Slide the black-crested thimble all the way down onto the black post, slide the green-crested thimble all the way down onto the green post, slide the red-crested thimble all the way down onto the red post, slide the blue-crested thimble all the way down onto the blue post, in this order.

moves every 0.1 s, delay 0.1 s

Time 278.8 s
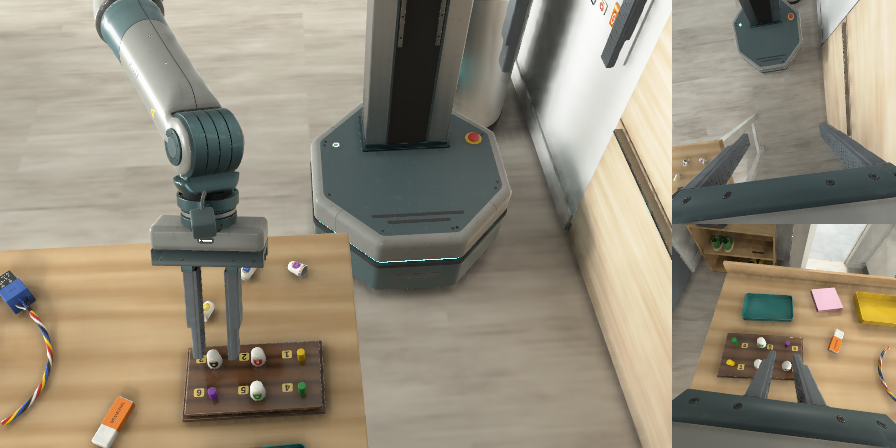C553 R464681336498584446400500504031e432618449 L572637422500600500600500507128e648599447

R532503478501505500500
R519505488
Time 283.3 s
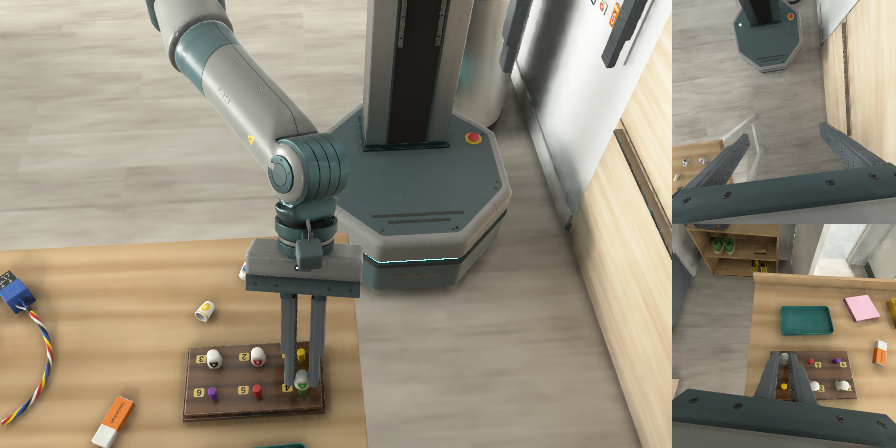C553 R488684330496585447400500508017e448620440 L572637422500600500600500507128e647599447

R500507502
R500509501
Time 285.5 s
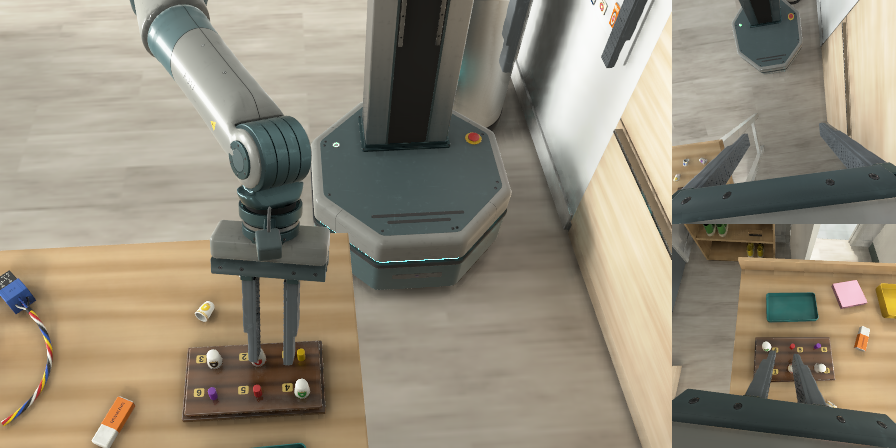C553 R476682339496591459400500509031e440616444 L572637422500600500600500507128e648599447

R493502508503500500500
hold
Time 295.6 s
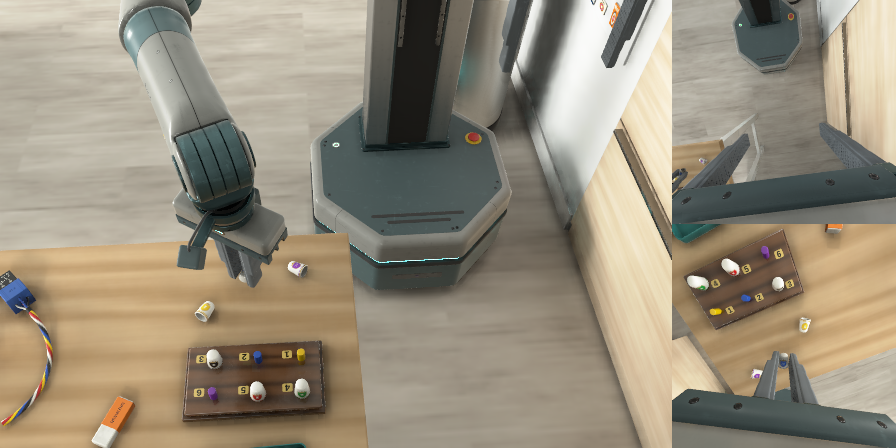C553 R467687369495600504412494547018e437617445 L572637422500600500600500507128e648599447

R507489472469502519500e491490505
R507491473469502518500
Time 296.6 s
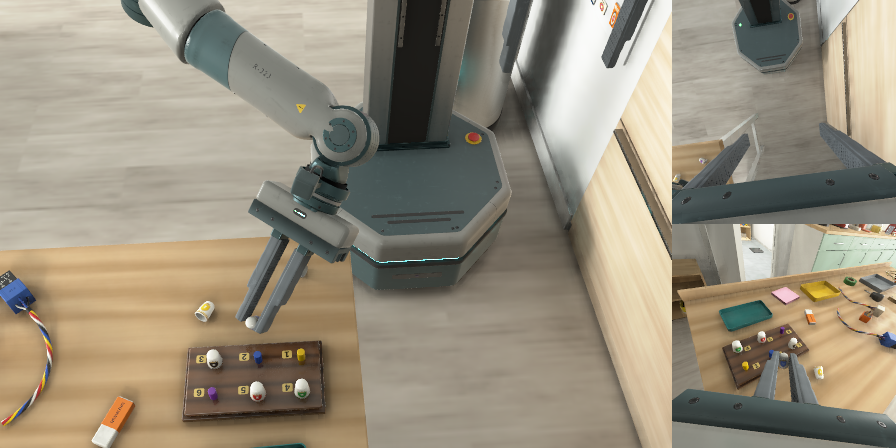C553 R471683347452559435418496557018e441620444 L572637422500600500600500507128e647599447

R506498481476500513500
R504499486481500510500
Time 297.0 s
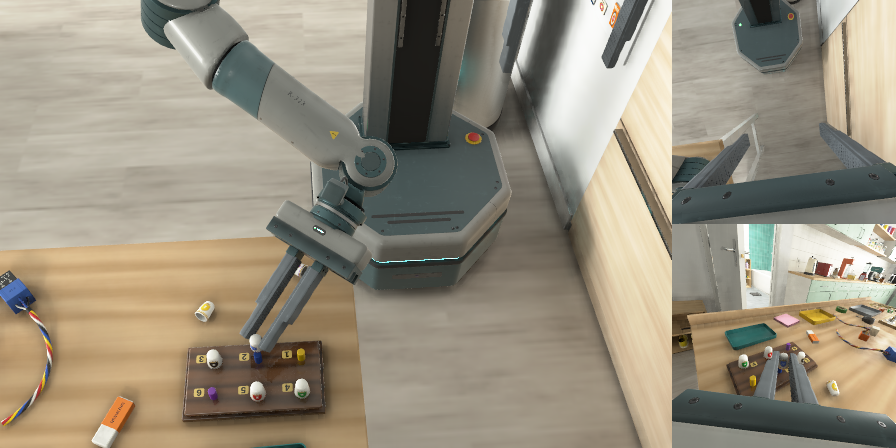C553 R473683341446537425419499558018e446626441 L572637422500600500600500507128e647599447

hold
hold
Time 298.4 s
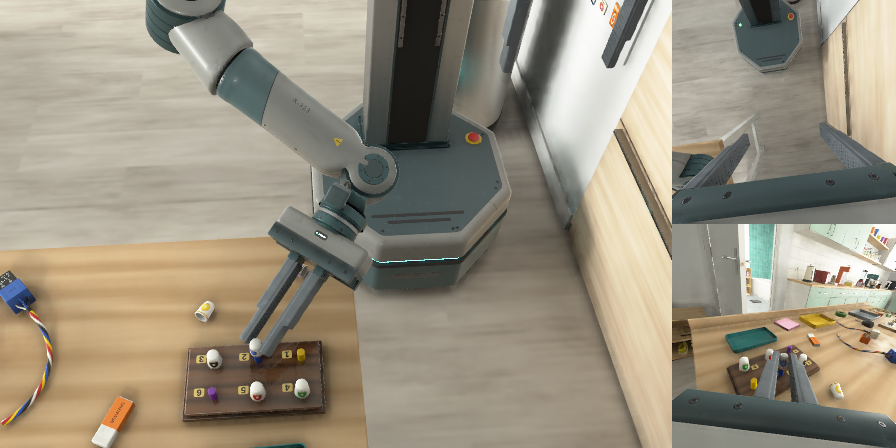C553 R472683341446535424419500558018e447627441 L572637422500600500600500507128e647599447

R500507500
R500509501
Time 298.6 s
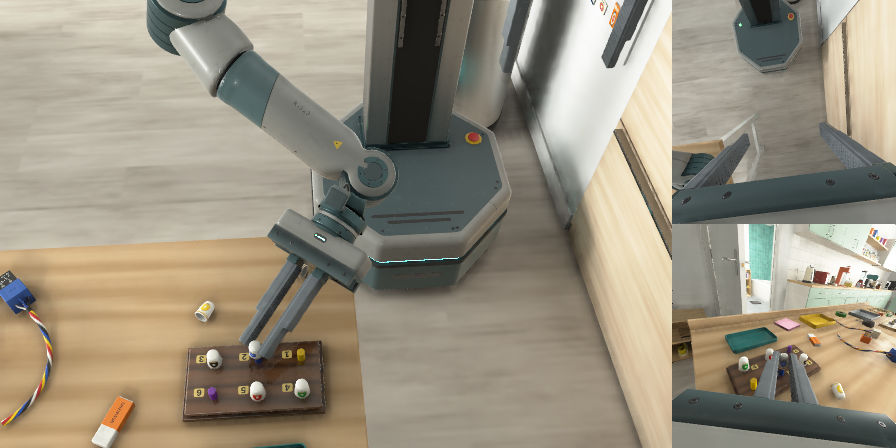C553 R472684340446534423419500558018e447628441 L572637422500600500600500507128e647599447

R500510502
R500511502
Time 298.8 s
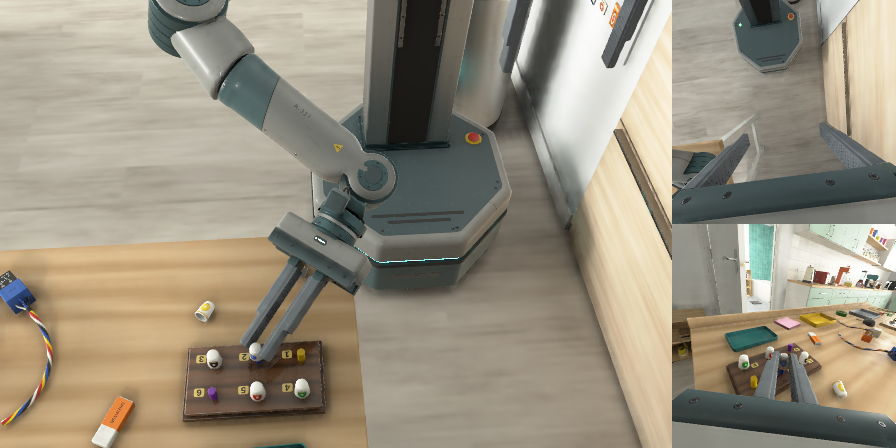C553 R472686340446534423419500558018e448629441 L572637422500600500600500507128e647599447

R500510501
hold
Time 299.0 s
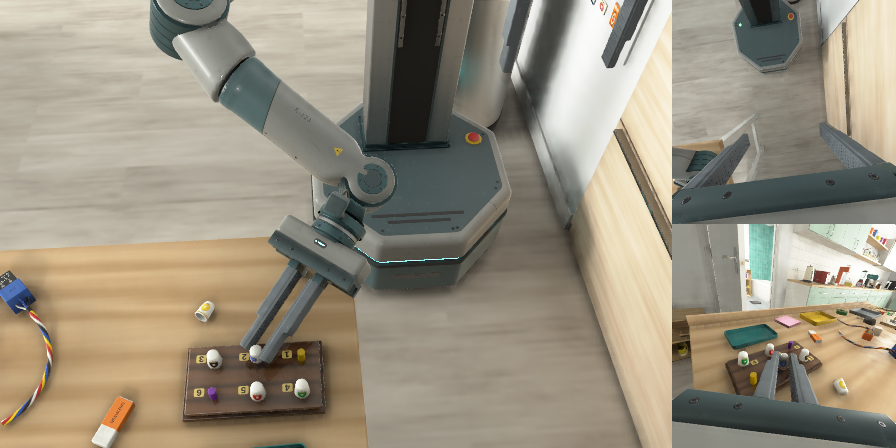C553 R472688340446534423419500558018e448630441 L572637422500600500600500507128e647599447

R501504501500500499513
R501501501
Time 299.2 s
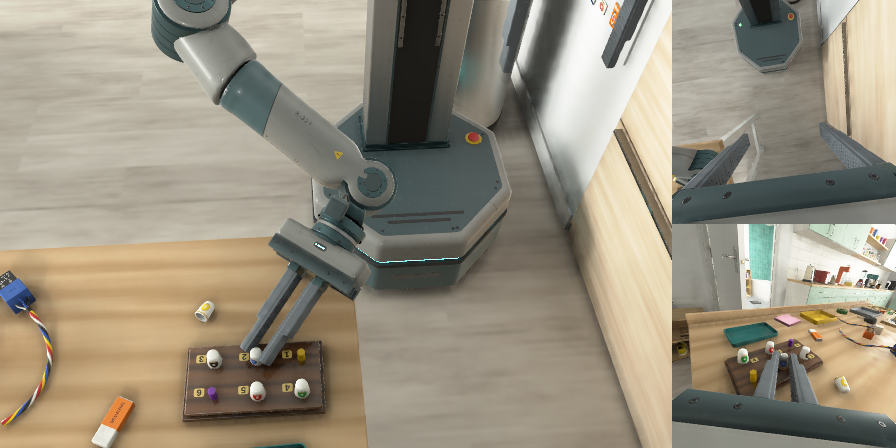C553 R472689340446534423419501558023e448631441 L572637422500600500600500507128e647599447

hold
hold
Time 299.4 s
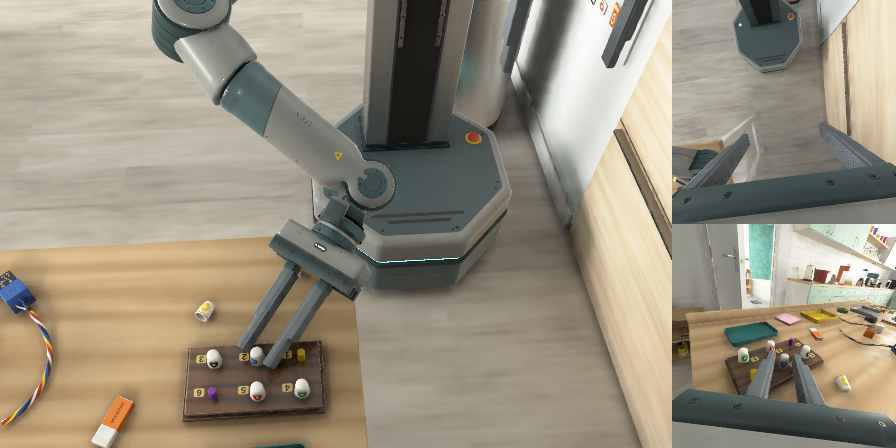C553 R472689340446535423419501558031e448631441 L572637422500600500600500507128e647599447

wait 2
R500490501e501493499
R501479503
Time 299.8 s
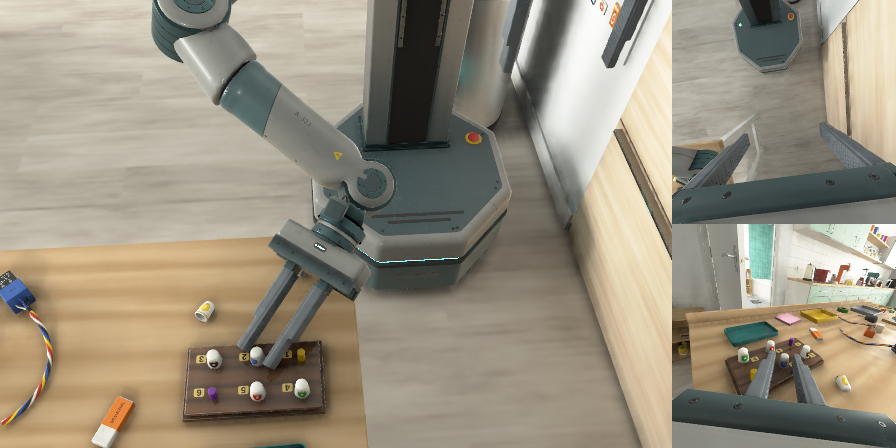C553 R472689340446535423419501558031e448631441 L572637422500600500600500507128e647599447

R505463507
R510451514500500500540
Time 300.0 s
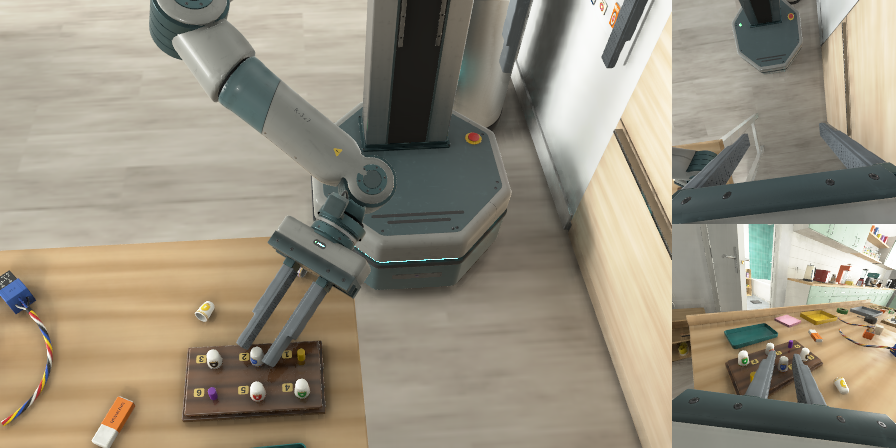C553 R472685341446535423419501558031e447628441 L572637422500600500600500507128e648599447

R516446522500500500540
R519448527500500500523
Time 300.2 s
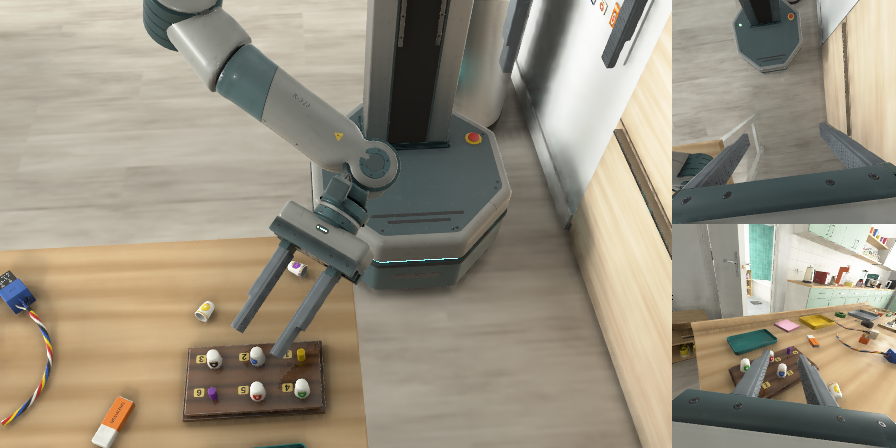C553 R474677343446535423418501558071e445624442 L572637422500600500600500507128e648599447

R518458527
R515470522
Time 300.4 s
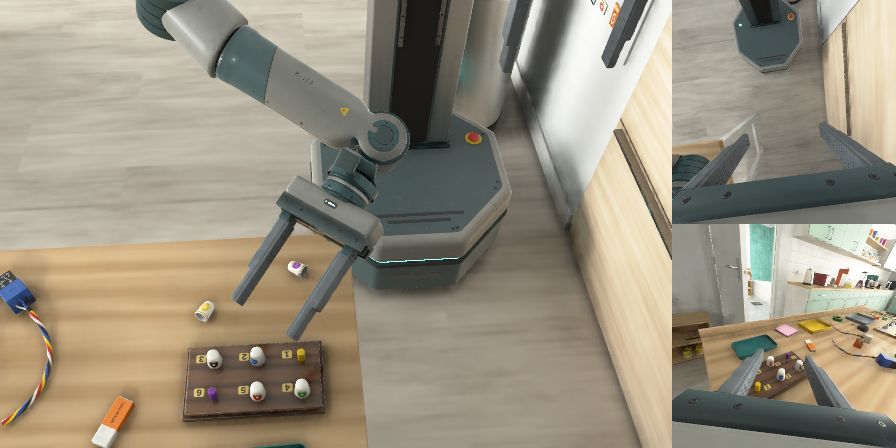C553 R477670347446535423418501558075e444620442 L572637422500600500600500507128e648599447

R510481515
hold
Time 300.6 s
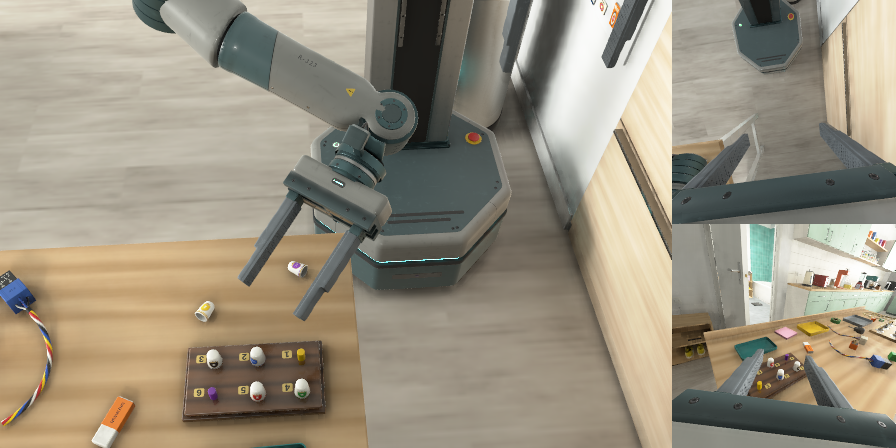C553 R479666350446535423418501558075e444618442 L572637422500600500600500507128e648599447

hold
hold
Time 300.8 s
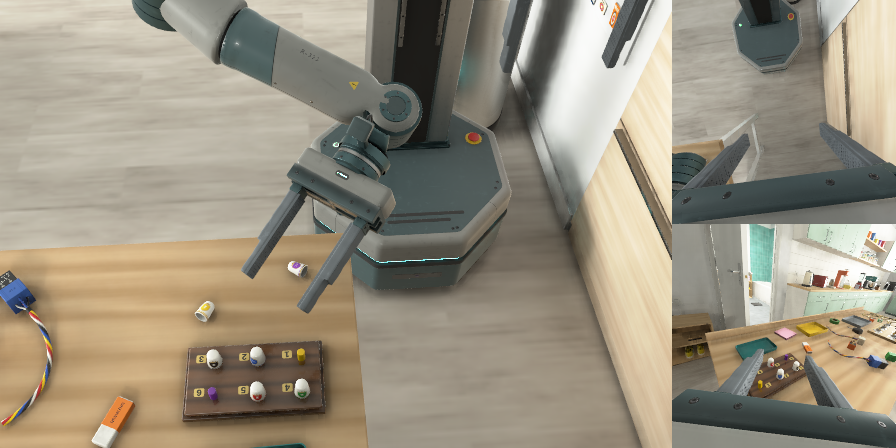C553 R479665351446535423418501558075e444618442 L572637422500600500600500507128e648599447

hold
hold
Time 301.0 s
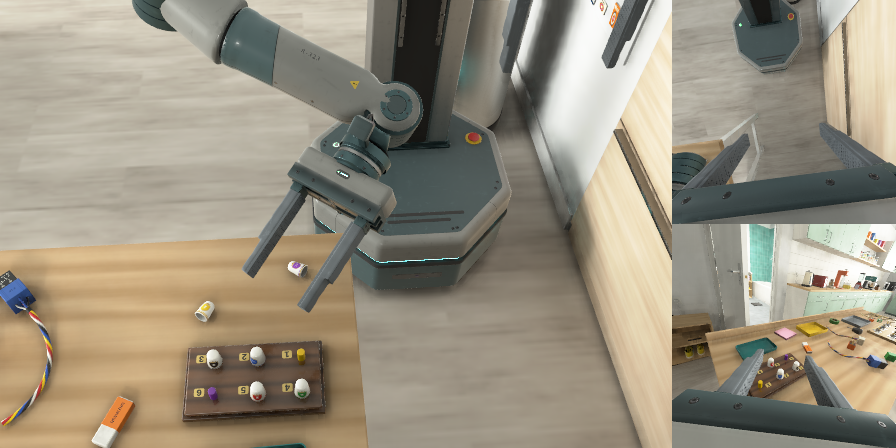C553 R480665351446535423418501558075e444618442 L572637422500600500600500507128e648599447

hold
hold
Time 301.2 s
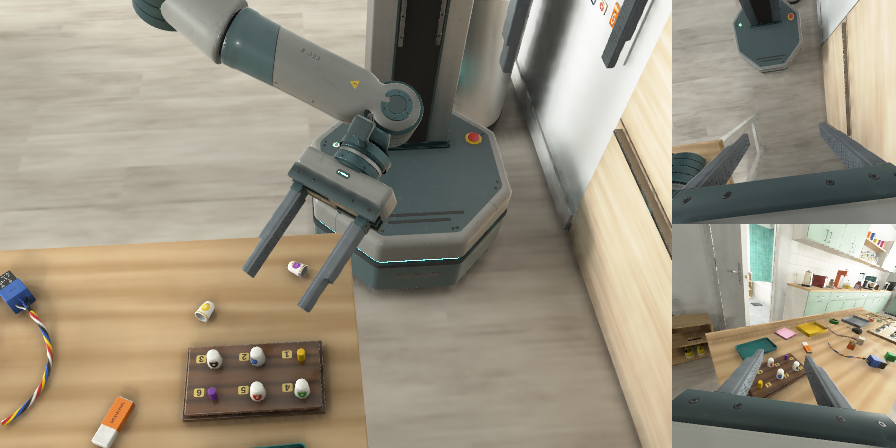C553 R480665351446535423418501558075e444618442 L572637422500600500600500507128e648599447

hold
hold
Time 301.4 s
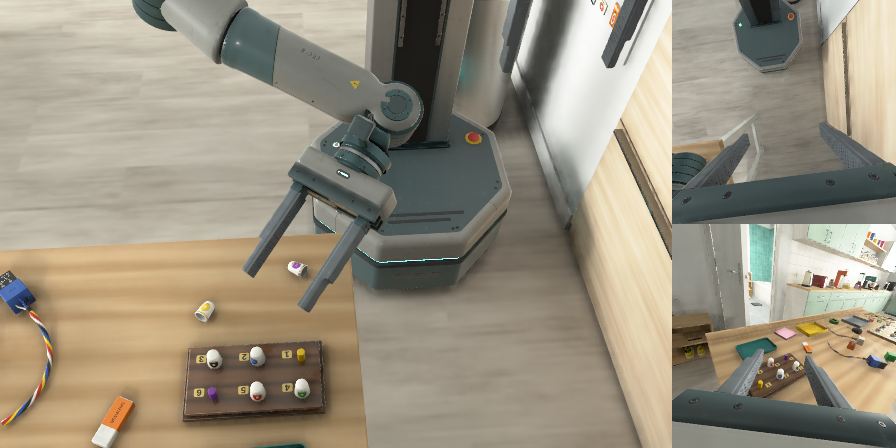C553 R480665351446535423418501558075e444618442 L572637422500600500600500507128e648599447

hold
hold
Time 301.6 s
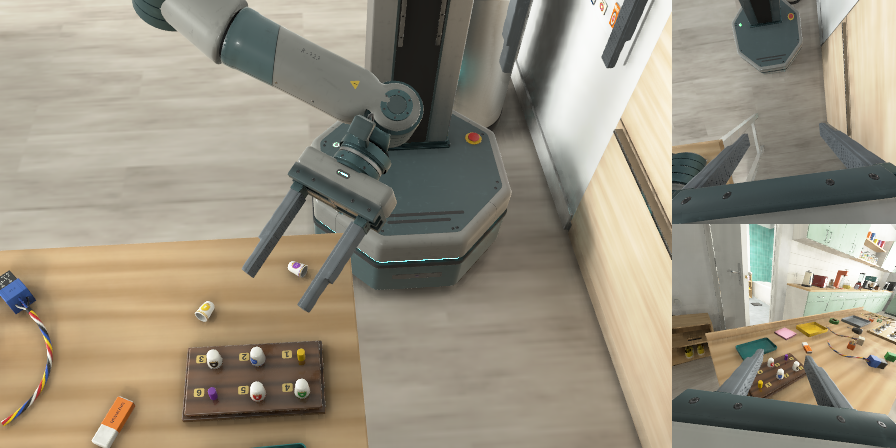C553 R480665351446535423418501558075e444618442 L572637422500600500600500507128e648599447

done
